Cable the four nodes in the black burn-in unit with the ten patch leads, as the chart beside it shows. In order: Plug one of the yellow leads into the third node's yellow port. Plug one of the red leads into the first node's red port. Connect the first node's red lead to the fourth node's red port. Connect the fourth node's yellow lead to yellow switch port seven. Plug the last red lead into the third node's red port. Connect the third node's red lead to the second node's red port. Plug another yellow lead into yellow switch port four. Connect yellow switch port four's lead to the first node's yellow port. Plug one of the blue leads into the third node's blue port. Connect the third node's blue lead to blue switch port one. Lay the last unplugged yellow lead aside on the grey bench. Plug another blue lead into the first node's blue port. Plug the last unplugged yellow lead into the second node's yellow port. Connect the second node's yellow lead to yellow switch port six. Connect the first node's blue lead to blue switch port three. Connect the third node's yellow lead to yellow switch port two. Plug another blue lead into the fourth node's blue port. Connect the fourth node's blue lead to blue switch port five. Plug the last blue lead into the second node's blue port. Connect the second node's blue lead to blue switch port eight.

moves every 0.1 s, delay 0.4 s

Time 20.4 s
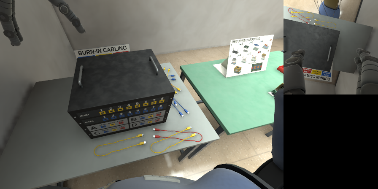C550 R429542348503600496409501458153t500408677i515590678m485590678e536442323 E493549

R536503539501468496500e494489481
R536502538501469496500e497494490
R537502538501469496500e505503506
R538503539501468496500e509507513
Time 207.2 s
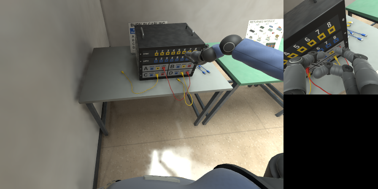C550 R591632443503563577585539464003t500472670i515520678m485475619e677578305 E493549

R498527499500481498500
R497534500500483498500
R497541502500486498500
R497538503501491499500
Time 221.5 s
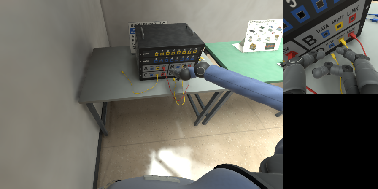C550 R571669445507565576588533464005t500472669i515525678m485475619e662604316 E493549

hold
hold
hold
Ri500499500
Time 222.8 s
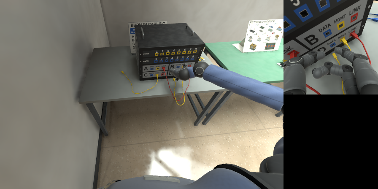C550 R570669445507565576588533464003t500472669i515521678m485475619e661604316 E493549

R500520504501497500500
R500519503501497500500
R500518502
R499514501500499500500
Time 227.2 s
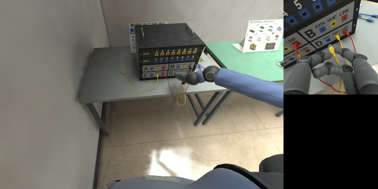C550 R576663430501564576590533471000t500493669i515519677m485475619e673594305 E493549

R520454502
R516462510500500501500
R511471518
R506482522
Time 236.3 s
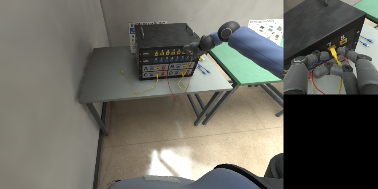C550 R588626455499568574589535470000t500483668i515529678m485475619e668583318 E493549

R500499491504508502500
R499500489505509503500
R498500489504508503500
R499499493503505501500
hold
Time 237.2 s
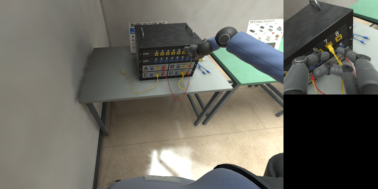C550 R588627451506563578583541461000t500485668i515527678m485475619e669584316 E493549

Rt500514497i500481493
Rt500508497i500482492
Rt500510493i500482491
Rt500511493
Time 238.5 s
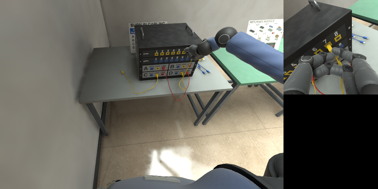C550 R588627451507563578582540460000t500501664i515511673m485475619e669584316 E493549

Rt500486503i500514503
Rt500487502i500519505
Rt500495502i500509504
Rt500499501i500503503
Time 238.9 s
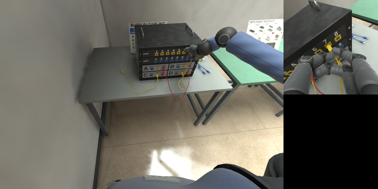C550 R588627451507563578582540460000t500499664i515511672m485475619e669584316 E493549

Rt500503500i500497502
hold
hold
Rt500501500
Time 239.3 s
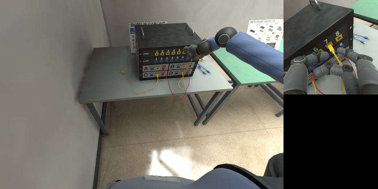C550 R588627451506563578583540461000t500482668i515530676m485475619e669584316 E493549

hold
hold
hold
R499498500
R499498502
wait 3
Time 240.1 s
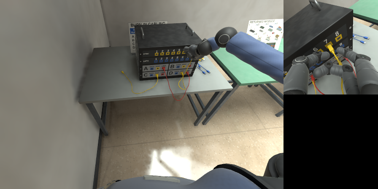C550 R588627451506563578583540461000t500485668i515527678m485475619e669584316 E493549

hold
hold
hold
R498498498
hold
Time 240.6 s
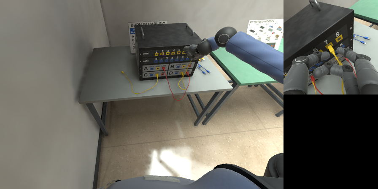C550 R588627452506563578583540461000t500485668i515527678m485475619e669584316 E493549

R499498498
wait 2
Rt500516496i500486498
Ri500481493
Rt500513497i500482493
Rt500512495i500482492
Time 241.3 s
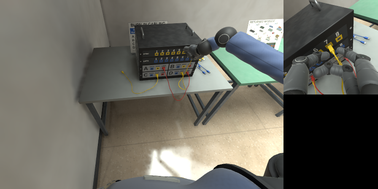C550 R588627452506563578583540461000t500485668i515527678m485475619e669584316 E493549

Rt500517490i500482492
Rt500520489
Rt500521488
Rt500521487
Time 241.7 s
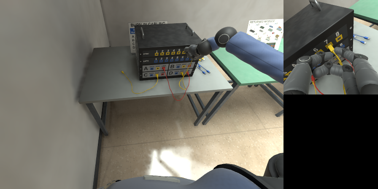C550 R588627452506563578583540461000t500495667i515519676m485475619e669584316 E493549

Rt500519488
hold
hold
R499499501
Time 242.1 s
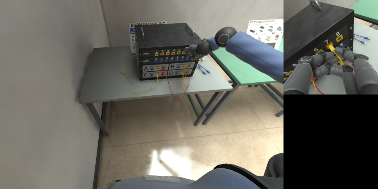C550 R588626452506562578583540461000t500498668i515520676m485475619e669584316 E493549

R497498503
R497498503
R498498502
Rt500498498
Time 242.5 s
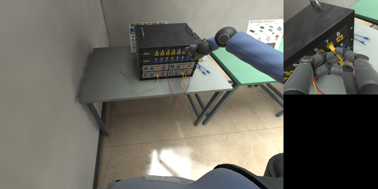C550 R588626452506562578583541461000t500499668i515521676m485475619e669584316 E493549

Rt500495499
Rt500492500
R497498502t500497498
R495497504t500503496
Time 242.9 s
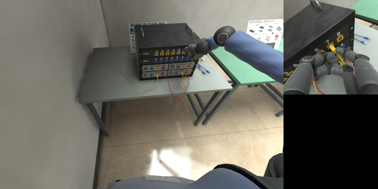C549 R587626453507563578583540461000t500501668i515523676m485476619e668585318 E493549

R494496505t500511493
hold
Rt500505500
Rt500504501
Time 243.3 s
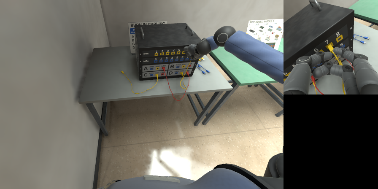C549 R587627453507563577582540460000t500492668i515516674m485475619e668585318 E493549

Rt500505500
Rt500506498
R497499499t500507496
R499500494t500506494
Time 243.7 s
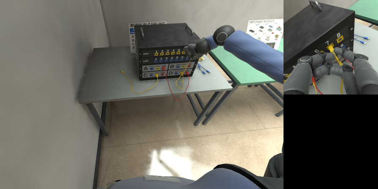C549 R587626454507563578582540460000t500500663i515518674m485475619e667585319 E493549

R500500493t500505495
hold
R497497497t500498503
hold
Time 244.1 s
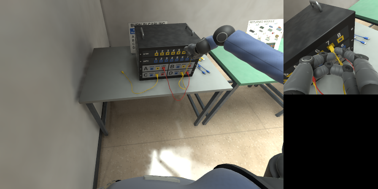C549 R587626453507563578582540460000t500502664i515519675m485475619e667585318 E493549

hold
hold
hold
R499498499500500500500
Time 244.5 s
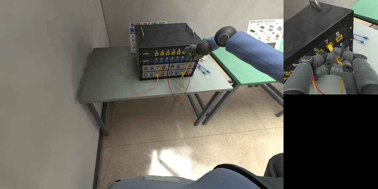C550 R588626451507563578582540460000t500503663i515514674m485475619e668584316 E493549

Rt500500501
Ri500488494
Ri500487494
hold
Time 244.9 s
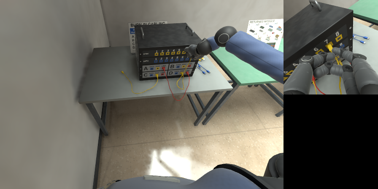C550 R587626451507563578583540460000t500502664i515512674m485475619e669584316 E493549

Rt500493504i500510500
Rt500486504i500508498
Ri500508498
Rt500491501i500513501
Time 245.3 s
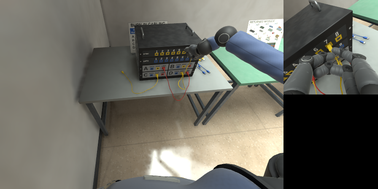C550 R588626451507563578582540460000t500501665i515511673m485475619e669584316 E493549

Rt500497500i500517504
Ri500513504
Ri500507504
Ri500503503
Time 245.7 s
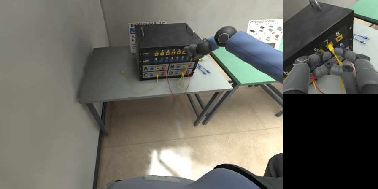C550 R588626451507563578582540460000t500489668i515519671m485475619e669584316 E493549

hold
hold
R499494493
R500489486
R502484477
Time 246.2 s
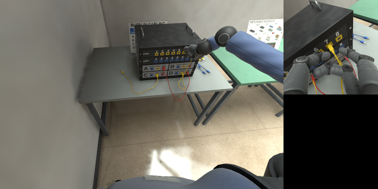C550 R588626451507563578582540460000t500487668i515535677m485475619e669584316 E493549

R502482470
R502482467
R502484468
R502487473
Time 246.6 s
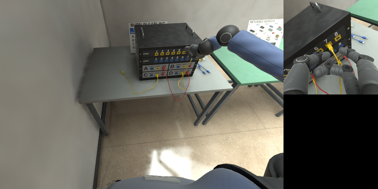C550 R588624448507563578582540461000t500487668i515535678m485475619e670583315 E493549

R501491480
R500495490
R499498496
hold
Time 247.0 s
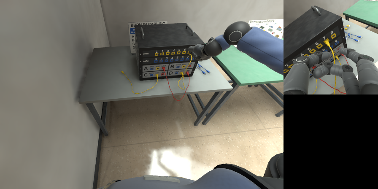C550 R589618436506562578582541461000t500487668i515535678m485475619e675578309 E493549

hold
R499490498501500500500
R499480498503499500500
R499468498504499500500
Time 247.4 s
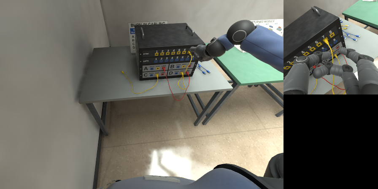C550 R590616431507563578582540460000t500487668i515535678m485475619e676576307 E493549

R498458498505498500500
R498450498506497500500
R499446498507497501500
R500446498507496501500
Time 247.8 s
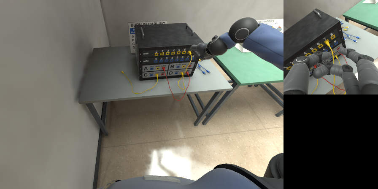C550 R590611431506561579583541462000t500487668i515535678m485475619e677575306 E493549

R499455498506496501500
R499464498505497501500
R498475499504498501500
R498487499
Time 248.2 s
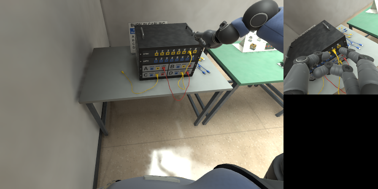C550 R590593431503554584584545468000t500487668i515535678m485475619e678570305 E493549

hold
R499498498
hold
hold
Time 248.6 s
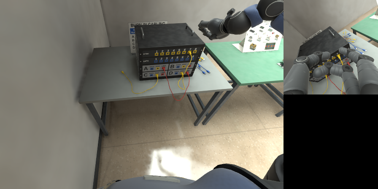C549 R590577431498548588584548476000t500487668i515535678m485475619e680567302 E493549

B504497500
R498498499 B511492500
B519486500
B526481499
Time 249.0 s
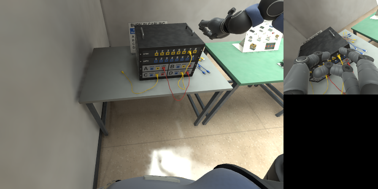C550 R590577431498548588584548476000t500487668i515535678m485475619e680566301 E493549

B534475499
B540470499
B545467499
B549464499
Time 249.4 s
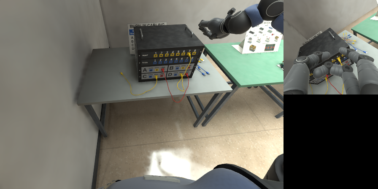C549 R591576432498548588584548476000t500487668i515535678m485475619e680567301 E493549

B553461499
B555460500
B557458499
B555459499
